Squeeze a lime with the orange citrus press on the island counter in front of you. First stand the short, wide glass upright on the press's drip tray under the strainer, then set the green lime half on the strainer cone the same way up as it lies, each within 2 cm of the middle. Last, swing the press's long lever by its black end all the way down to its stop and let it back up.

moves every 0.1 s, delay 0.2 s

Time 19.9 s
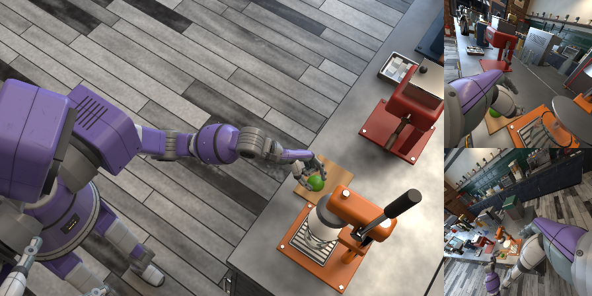C562 R447659282537552577580525445096t515488623i521606624m504606625r487607622e379691230 L564787369545563437419499441013t515465624i515416625m506457574r490460566e459795403

Lt500497500i500505500
Lt500497500i500505500
Lt500497500i500505500
Lt500496500i500505500
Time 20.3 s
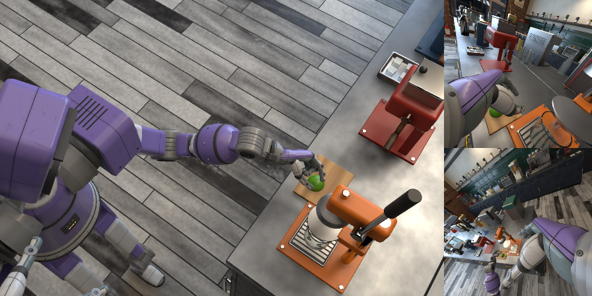C562 R447659282537552577580525445096t515488623i521606624m504606625r487607622e379691230 L564787369545563437419499441006t515461625i515423625m506457574r490460566e459795403

Li500505500
Li500505500
Li500505500
Li500505500
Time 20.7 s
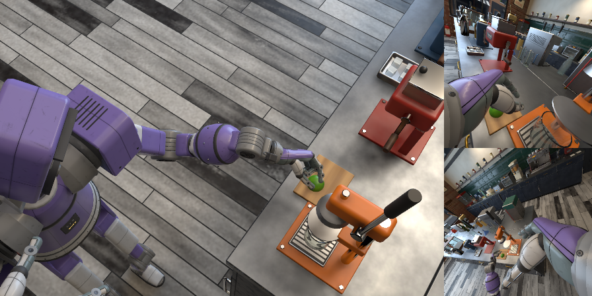C562 R447659282537552577580525445096t515488623i521606624m504606625r487607622e379691230 L564787369545563437419499441000t516457625i515429625m506457574r490460566e459795403

Li500505500
Li500505500
Li500505500
Li500505500
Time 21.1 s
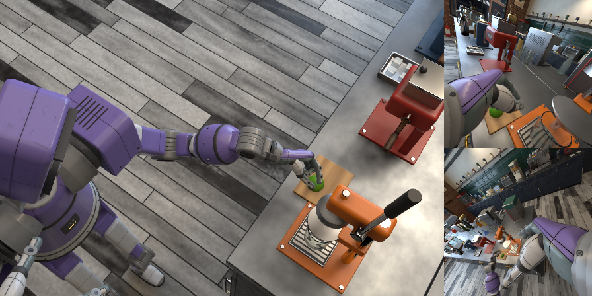C562 R447659282537552577580525445096t515488623i521606624m504606625r487607622e379691230 L564787369545563437419499441000t515457625i516434625m507457574r490460566e459795403

Li500505500
L500501501t499507500i500503500
L500507509501497500500t499514500i499496500
L501515520501494501500t500519500i500489500
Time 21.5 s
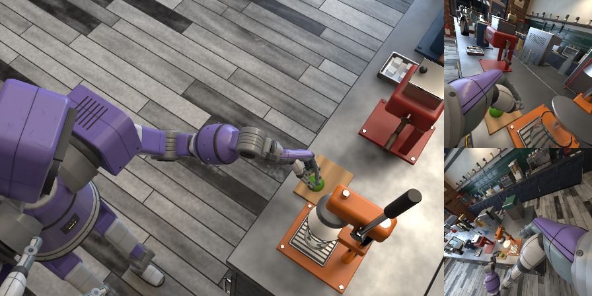C562 R447659282537552577580525445096t515488623i521606624m504606625r487607622e379691230 L564787369545563437419499441000t515457625i516440626m507457574r490460566e459795403

L501521528501492501500t500520500i499484500
L502524532502492501500t500520500i500482500
L502523530502492501500t500519500i500482500
L501521527502493501500t500519500i500482500
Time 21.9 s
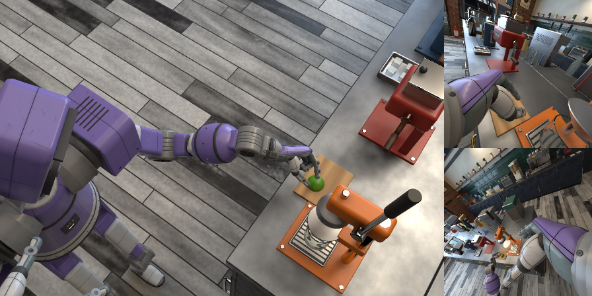C562 R447659282537552577580525445096t515488623i521606624m504606625r487607622e379691230 L564794378550564442424499435020t515477625i515428626m507456574r490460566e454797404

L501516521502494501500i500487500
L501513516501495501500
L500507510
hold
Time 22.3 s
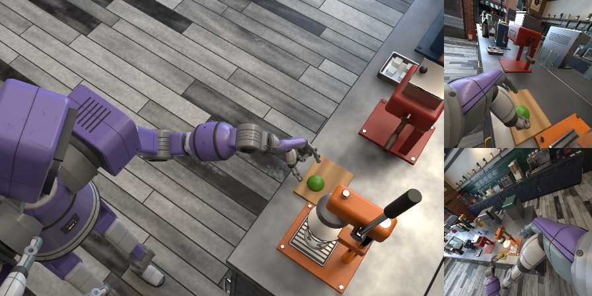C562 R447659282537552577580525445096t515488623i521606624m504606625r487607622e379691230 L565802389554566448431500428050t515498625i515408626m506456574r490460566e451798404

L500500500t500501500
hold
hold
hold
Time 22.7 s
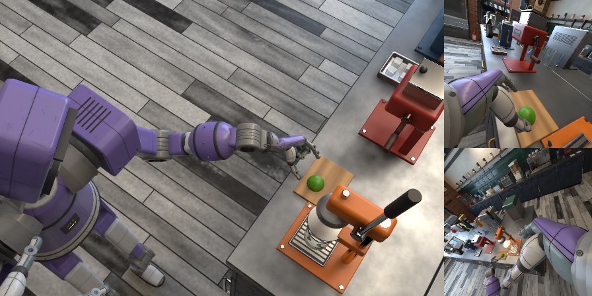C562 R447659282537552577580525445096t515488623i521606624m504606625r487607622e379691230 L565804391555567449432500427053t515500625i515407626m506456574r490460566e451798404

L504508496t500497500i500503500
L509517491
L511522489t500497500i500503500
L511521489t500499500i500501500
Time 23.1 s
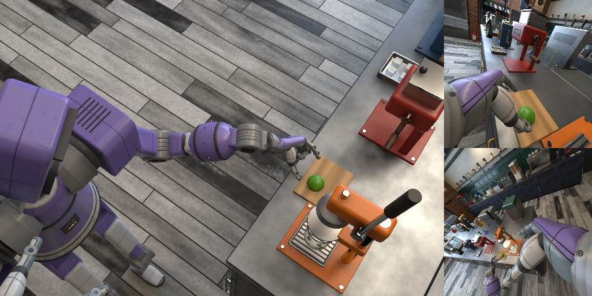C562 R447659282537552577580525445096t515488623i521606624m504606625r487607622e379691230 L566806390555566449432500427051t515499625i515409626m506456574r490460566e452799402

L510519491t500495500i500505500m500500499r500500499
L508515492t500501500i500499500m500500501r500500501
L506512494t500496500i500504500m500500499r500500499
L504509496t500501500i500498500m500500501r500500501e503500498
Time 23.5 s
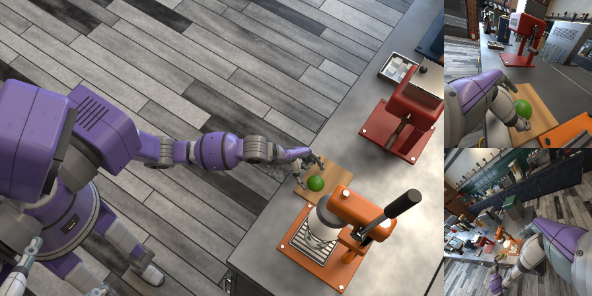C562 R447659282537552577580525445096t515488623i521606624m504606625r487607622e379691230 L571814385555566449432500427046t515495625i515412626m506456573r490460566e454799398

Le502499500
L501501500
hold
hold
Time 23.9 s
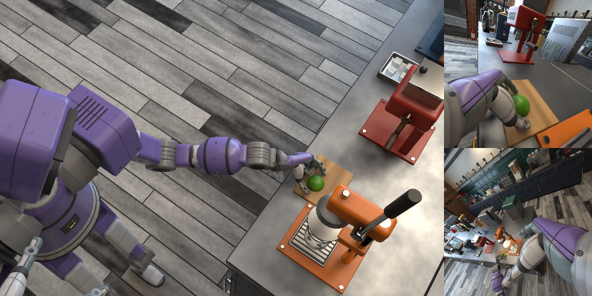C562 R447659282537552577580525445096t515488623i521606624m504606625r487607622e379691230 L572817384555566449432500427046t515495625i515411626m506457574r490460566e455799397

Lt500499500i500501500
Lt500497500i500503500
hold
Li500503500
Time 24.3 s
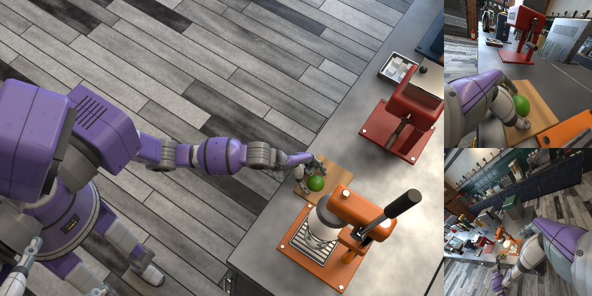C562 R447659282537552577580525445096t515488623i521606624m504606625r487607622e379691230 L572817384555567449432500427046t515495625i515411626m506456574r490460566e455799397

Lt500497500i500503500
Li500503500
Li500503500
Lt500497500i500504500
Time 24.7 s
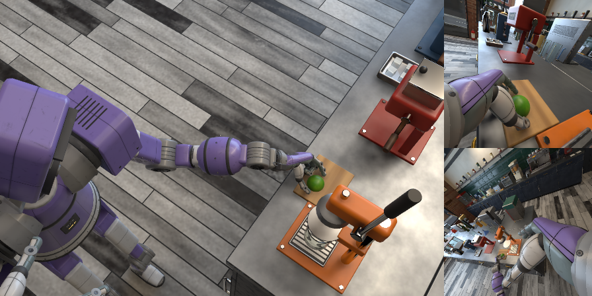C562 R447659282537552577580525445096t515488623i521606624m504606625r487607622e379691230 L572817384555566449432500427041t515492625i515415626m506456574r490460566e455799397

hold
Li500504500
Lt500497500i500505500
hold
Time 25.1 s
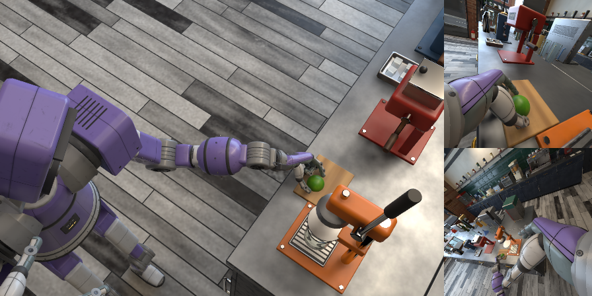C562 R447659282537552577580525445096t515488623i521606624m504606625r487607622e379691230 L572817384555566449432500427036t515489625i515419626m506456574r490460566e455799397

Lt500497500i500505500
Lt500497500i500501500
Li500504499r500500499
Lt501492499i501509498m500500497r500500497
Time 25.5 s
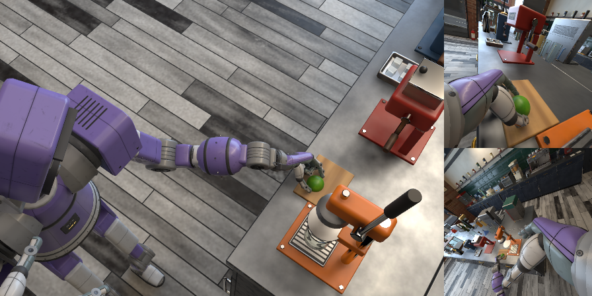C562 R447659282537552577580525445096t515488623i521606624m504606625r487607622e379691230 L572817384555566449432500427032t515487625i515423626m506456574r490460566e455799397

Lt501488498i501514497
Lm500500497r500500497
Lt500486498i501513498m500500497r500500497
Lm500500497
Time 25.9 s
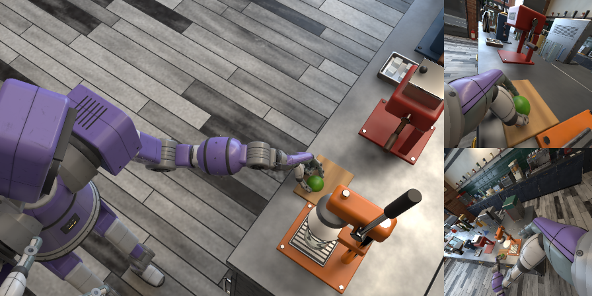C562 R447659282537552577580525445096t515488623i521606624m504606625r487607622e379691230 L572818384555567449432500427030t515486624i515425625m507456572r490460564e455799397

Li502513498m500500497r500500497
Lm500500497r500500497
hold
L500498500i501513498m500500497r500499497
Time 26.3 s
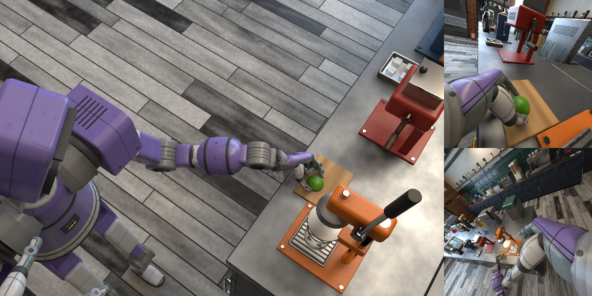C562 R447659282537552577580525445096t515488623i521606624m504606625r487607622e379691230 L572817384555566449432500427029t515485624i515426625m507456568r490459560e455799397

L500488500500502500500
L499475499499504499500t502487499m500500497
L496465493499506499500m500499498r500499499
L493461487499507499500
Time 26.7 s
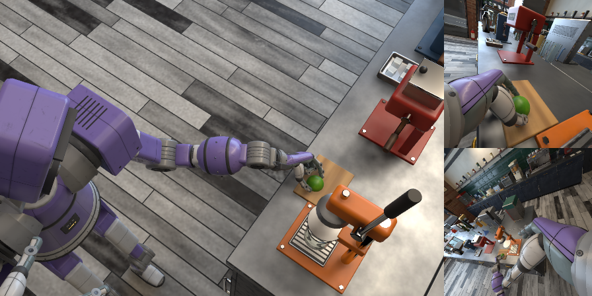C562 R447659282537552577580525445096t515488623i521606624m504606625r487607622e379691230 L572814384554566448431500428029t514485624i515426625m507456565r490459557e456798399

L489460480498508499500
L487461476498508499500e504496508
L486462474498508499500e506495507
L486463474498508499500
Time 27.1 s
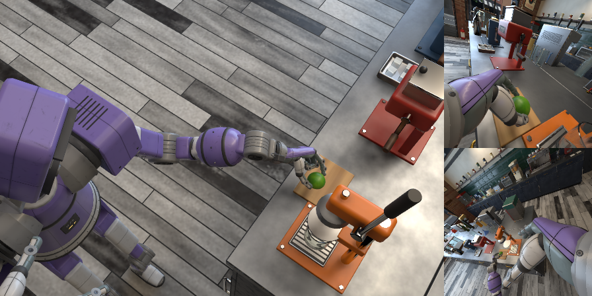C562 R447659282537552577580525446096t515488623i521606624m504606625r487607622e379691230 L569797377550564441424500435030t515485625i515426625m507455563r490458556e457796403

L487465476498507499500
L488468478499507499500
L490472480499506499500
L492477484499505499500
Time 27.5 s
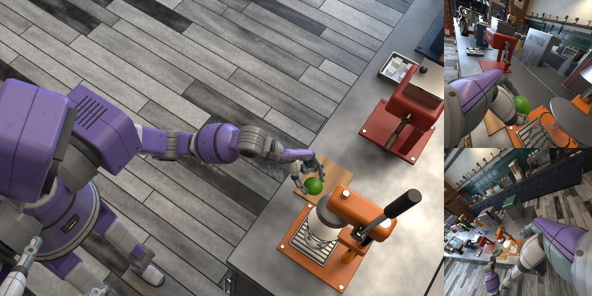C562 R447659282537552577580525446096t515488623i521606624m504606625r487607622e379691230 L562782366544562435418499443030t515485625i515426625m507455563r490458556e461794403

L493482488499505500500
L494485490499504500500
L497492494
L499497498
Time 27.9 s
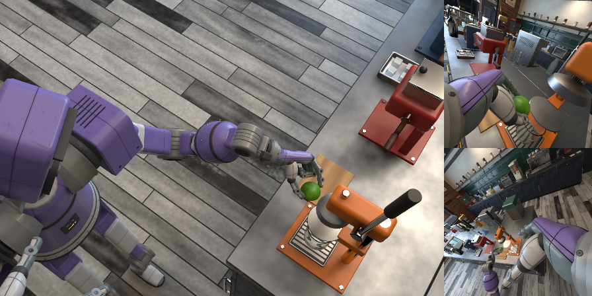C562 R447659282537552577580525445096t515488623i521606624m504606625r487607622e379691230 L559773360540561431414500450030t515485625i515426625m507455563r490458556e465792403

hold
hold
L506502489
L512504477
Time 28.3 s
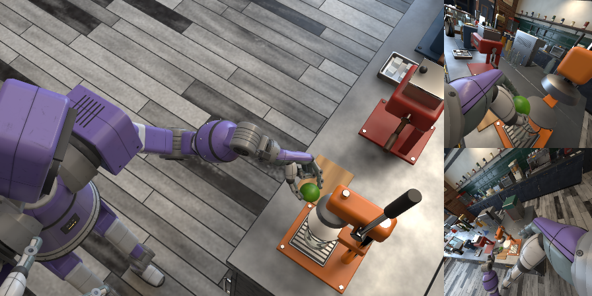C562 R447659282537552577580525445096t515488623i521606624m504606625r487607622e379691230 L558771358539561431413500451030t515485625i515426625m507455563r490458556e465792403

L516505470
L516505470
L514507473
L511508478
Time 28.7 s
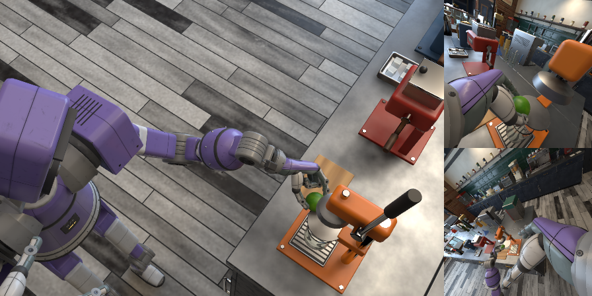C562 R447659282537552577580525445096t515488623i521606624m504606625r487607622e379691230 L564773349539561431413500451030t515485625i515426625m507455563r490458556e471792395

L508508484
L506506489
L502504495
hold
